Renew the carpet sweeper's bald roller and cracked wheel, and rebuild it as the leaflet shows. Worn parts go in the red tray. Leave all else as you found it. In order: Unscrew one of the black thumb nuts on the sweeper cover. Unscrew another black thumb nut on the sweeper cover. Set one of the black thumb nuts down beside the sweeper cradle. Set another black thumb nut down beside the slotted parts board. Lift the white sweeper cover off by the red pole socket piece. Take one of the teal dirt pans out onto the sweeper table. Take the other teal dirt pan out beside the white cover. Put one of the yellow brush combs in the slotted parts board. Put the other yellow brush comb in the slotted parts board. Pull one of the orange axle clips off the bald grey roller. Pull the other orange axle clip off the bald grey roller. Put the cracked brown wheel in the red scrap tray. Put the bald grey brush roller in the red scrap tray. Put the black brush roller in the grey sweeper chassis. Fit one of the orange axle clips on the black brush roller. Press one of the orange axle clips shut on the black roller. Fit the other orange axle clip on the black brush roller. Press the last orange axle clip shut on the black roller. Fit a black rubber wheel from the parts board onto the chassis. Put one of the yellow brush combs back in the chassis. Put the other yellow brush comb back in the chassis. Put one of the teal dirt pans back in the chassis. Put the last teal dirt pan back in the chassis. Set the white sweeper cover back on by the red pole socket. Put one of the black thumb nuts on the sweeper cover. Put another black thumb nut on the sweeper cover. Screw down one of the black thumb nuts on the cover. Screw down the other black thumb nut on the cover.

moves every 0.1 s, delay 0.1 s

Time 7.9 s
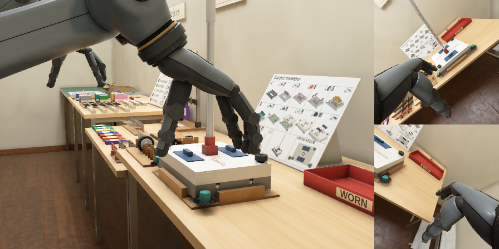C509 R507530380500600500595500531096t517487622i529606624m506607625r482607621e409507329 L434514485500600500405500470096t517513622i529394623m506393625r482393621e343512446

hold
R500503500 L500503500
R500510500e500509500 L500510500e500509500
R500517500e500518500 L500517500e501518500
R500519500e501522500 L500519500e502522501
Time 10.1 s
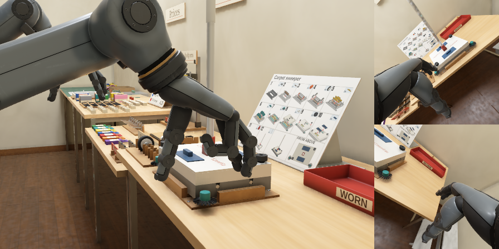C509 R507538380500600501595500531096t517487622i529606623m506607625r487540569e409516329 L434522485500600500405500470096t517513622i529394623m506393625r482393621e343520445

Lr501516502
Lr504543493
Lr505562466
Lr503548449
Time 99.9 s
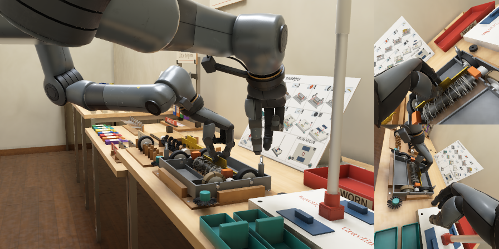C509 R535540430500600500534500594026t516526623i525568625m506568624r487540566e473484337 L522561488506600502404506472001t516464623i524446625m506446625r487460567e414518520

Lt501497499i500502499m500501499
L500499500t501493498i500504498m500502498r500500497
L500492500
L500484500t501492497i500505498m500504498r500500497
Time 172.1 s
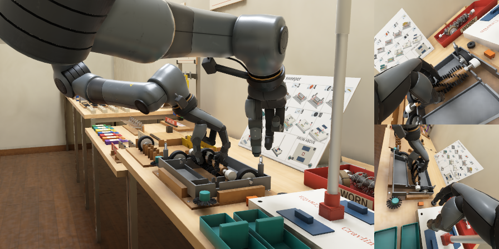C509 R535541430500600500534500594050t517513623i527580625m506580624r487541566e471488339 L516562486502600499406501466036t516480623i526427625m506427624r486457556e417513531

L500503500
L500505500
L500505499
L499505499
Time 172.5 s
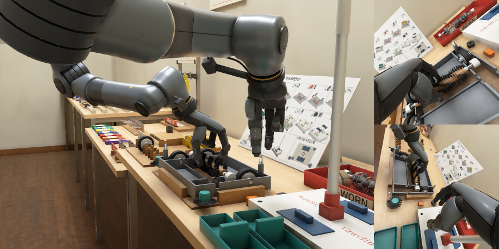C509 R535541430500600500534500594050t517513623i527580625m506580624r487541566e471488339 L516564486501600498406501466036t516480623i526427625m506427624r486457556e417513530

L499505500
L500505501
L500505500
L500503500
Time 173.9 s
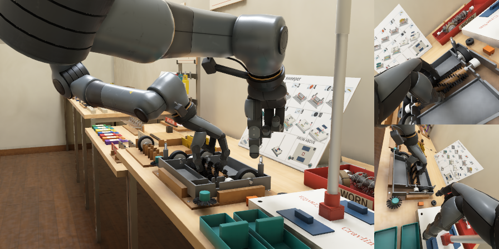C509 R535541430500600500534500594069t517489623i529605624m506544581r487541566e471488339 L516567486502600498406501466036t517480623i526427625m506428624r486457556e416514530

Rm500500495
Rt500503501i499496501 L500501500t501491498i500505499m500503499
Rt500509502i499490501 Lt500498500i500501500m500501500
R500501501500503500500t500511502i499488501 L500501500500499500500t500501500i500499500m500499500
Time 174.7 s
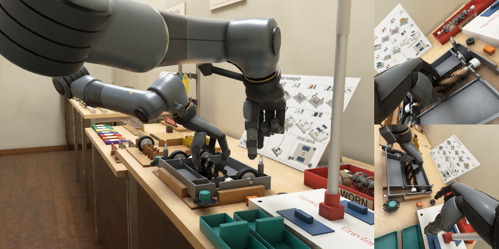C509 R535542432500600500546500589049t517501624i527589625m506544575r487541566e469492341 L516567486502600498406501465040t516482623i526425625m506426624r486457556e416514530

R500506512500522500500t500511500i499488500 L500493500r500502506
R500507512500522499500t500511500i499489500 L500487500m500496500r500502508
R501507511500522499500t500509500i500495500 L500481500
R500507511500522499500t500496500i500499500 L499473502r500500504e504496506
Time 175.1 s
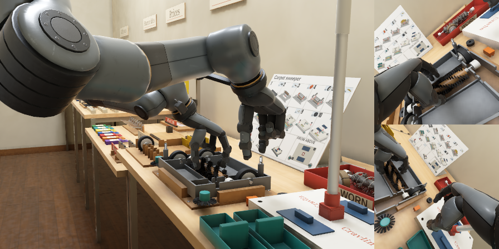C509 R536545437500600500572500569029t517514624i526575625m506544575r487541566e464502349 L516564486502600498406501465051t516487623i527420625m506419624r487459562e416514530

R500507510500522500500t500500499i500494499m500500499r500500499 L498463504e504495509
R500508509500522500500t500501500i500498500m500499500r500500501 L495461512500503500500r500500502e499492515
R500508509500522499500t500505500m500499500 L489472526501511501500
R500510509499520499500t500502500i500501500m500500501r500500501 L483483538501518501500
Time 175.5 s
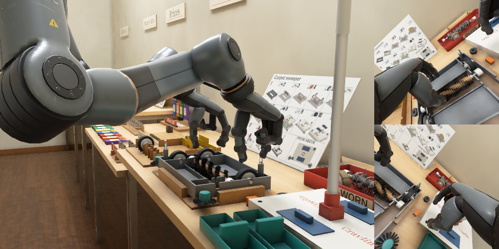C509 R536548442499600501593500537024t517517624i526571625m506543575r487540567e458513363 L514548490502600498405501469052t516488623i527419625m506419624r487460566e414509538

R500514510499515500500t500506499i499495499m500500499r500500499 L480491544500520500500
R500519509500510500500t500502500i500501500m500501500r500500499 L479494545500519500500
R500525506 L479495544500519500500e468455539
R501527502 L480495542500519500500e472449536
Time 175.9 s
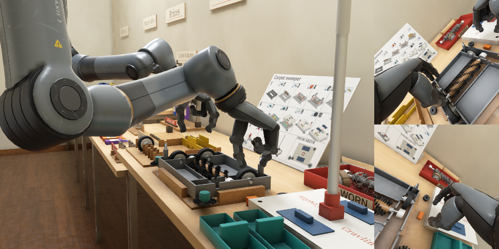C509 R536555446500600500598500518019t517521623i526570625m506544575r487541566e456517370 L505544509501600499400501497052t516488623i527419625m506419624r487460567e399494556

R501523500 L480495542501519501500e476445531
R500517500500500500500 L480496543501519501500e482440526
R499510500 L480496544500519501500
L481496542500517501500
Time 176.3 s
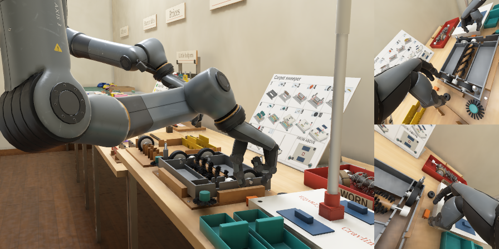C509 R536564446499600500598501518021t517520624i526572625m506544575r487541566e456517371 L496542528500600500403500526052t516488623i527419625m506419624r487460567e391468567

R500501499 L484496535500514500500
L488498524500510500500
L495499511500505501500
L499500503
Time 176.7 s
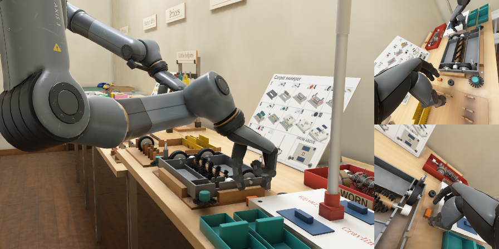C509 R536565446500600500598500518021t517520624i526572625m506544575r487541566e455517371 L490541541501600500410501543052t516488623i527419625m506419624r487460567e390453569

hold
hold
hold
R499507501500504500500
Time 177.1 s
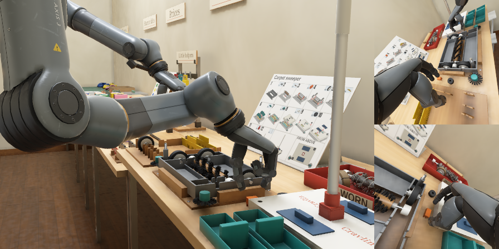C509 R536565446500600500598500518021t517520624i526572625m506544575r487541566e455517371 L490541542500600500410500544052t516488623i527419625m506419624r487460567e390453569

R499514502500508500500
R499516501500506500500
R500513500t500503500i500498500
R500510500t500505500i500495500
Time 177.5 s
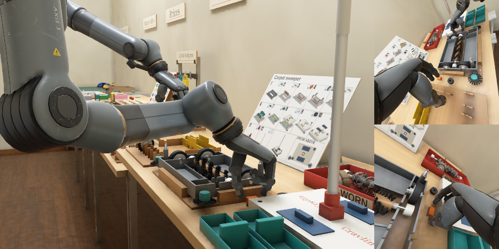C509 R536571446499600500599501510021t517521624i526572625m506544575r487541566e454518374 L490541542500600500410500544052t516488623i527419625m506419624r487460567e390453569

R500507500t500505500
R500503500t500505500i500495500
R500502500t500504500i500495500
Rt500504500i500495500
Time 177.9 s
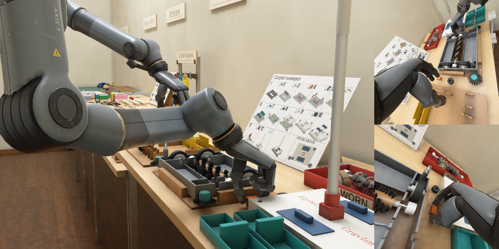C509 R536573446499600500599501510012t517527624i525566625m506544575r487541566e454518374 L490541541500600500410500544052t516488623i527419625m506419624r487460567e390453569

Rt500504500i500495500
Rt500502499i500498499
Rt501505498i500495498m500500498r500500499
Rt501509497i499491497m500500497r500500497
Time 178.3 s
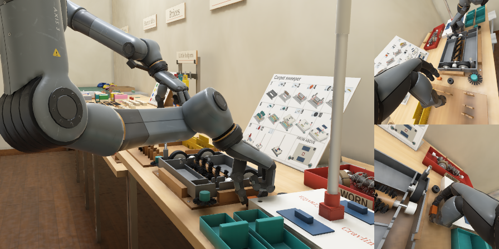C509 R536573446499600500599501510010t517528623i525564625m506544575r487541566e454518374 L490541541500600500410500544052t516488623i527419625m506419624r487460567e390453569

Rt501510497
R500498500t501510498i499490497m500500497r500500497
R500492500m500500497r500500497
R500485500t502510498i499489497m500500497e503499497
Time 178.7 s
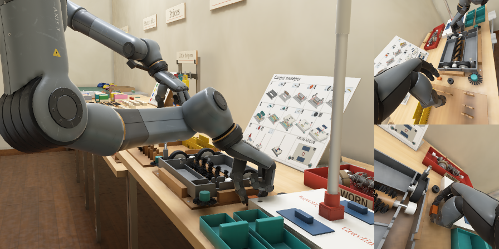C509 R536572446499600500599501510008t516529623i525564625m506544571r487541563e454518374 L490541541500600500410500544052t516488623i527419625m506419624r487460567e390453569

R500479500m500500497r500500497e503499496
R500474500m500500497e503499498
R500465500m500500497r500501497e504499499
R499459502e506499501
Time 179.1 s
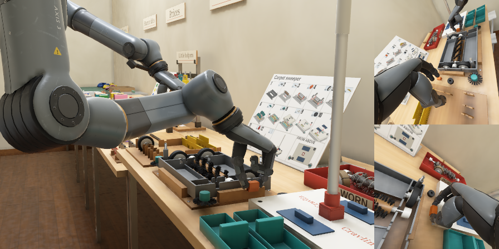C509 R536562446500600500599500510008t516529623i525563625m506544567r487541560e455518373 L490541541500600500410500544052t516488623i527419625m506419624r487460567e390453569

R492464513500498500500t503510497m500500497r500501498e506501506
R484473524500496501500e505503512
R479487532500495501500e504504516
R478500534500494501500t503510498m500501499r500501499e502503516
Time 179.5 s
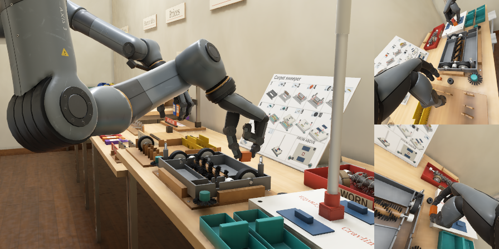C509 R531548453499600501599501514008t516529623i525563625m506544564r487542557e457518375 L490541541500600500410500544052t516488623i527419625m506419624r487460567e390453569

R482512527500495501500
R489520517
R495522507500499500500
R498519502
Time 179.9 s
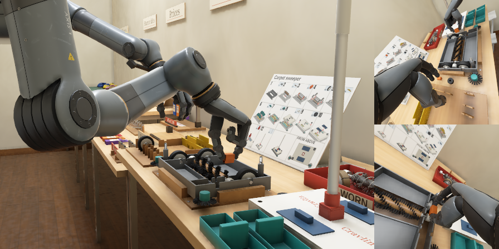C509 R524555464498600500598502520009t517529623i525563625m506545563r486543557e456520381 L490541542500600500410500544052t516488623i527419625m506419624r487460567e390453569

R500512500
R500506500
hold
hold
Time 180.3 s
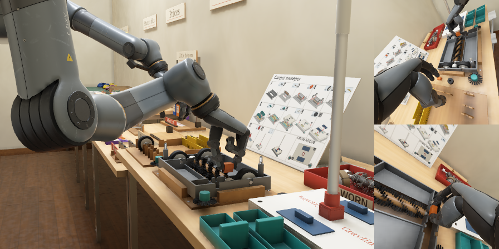C509 R524559464498600500598502520009t517529623i525563625m506545563r486543556e456520381 L490541541500600500410500544052t516488623i527419625m506419624r487460567e390453569

hold
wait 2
R499502500500501500500
R499504500500503500500
R498505500500504500500
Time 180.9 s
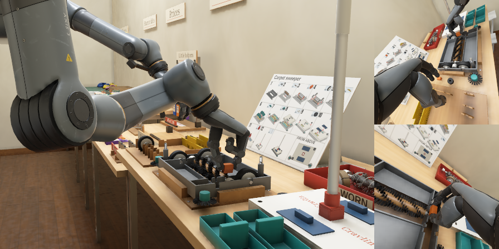C509 R524560464498600500598502518009t517529623i525563625m506545563r486543556e455520381 L490541541500600500410500544052t516488623i527419625m506419624r487460567e390453569

R499504500
hold
R500501500
R500502500
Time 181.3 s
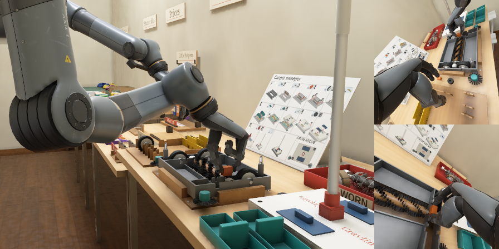C509 R524561464498600500599502516009t517529623i525563625m506545563r486543556e455520382 L490541541500600500410500544052t516488623i527419625m506419624r487460567e390453569

R500503499
hold
hold
R499501501
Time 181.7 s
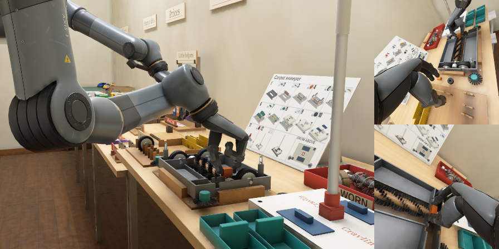C509 R524562464498600500599502516009t517529623i525563625m506545563r486543556e454520382 L490541541500600500410500544052t516488623i527419625m506419624r487460567e390453569

hold
R500501500
R500502499
R500503499
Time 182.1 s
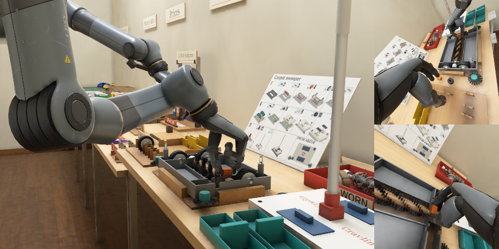C509 R523562464498600500599502516009t517529623i525563625m506545563r486543556e454520382 L490541541500600500410500544052t516488623i527419625m506419624r487460567e390453569

hold
hold
Rt501507499i499493498
Rt500502500i500498500
Rt500499500i500501500
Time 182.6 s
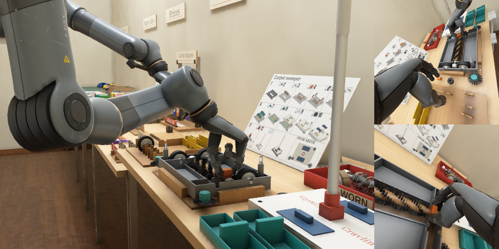C509 R523562464499600500599501516010t517528623i525563625m506545563r486543556e454520381 L490541541500600500410500544052t516488623i527419625m506419624r487460567e390453569

Rt500499500i500502500
Rt500498500i500502500
R500499500t500498500i500502500
R500492500t500497500i500503500
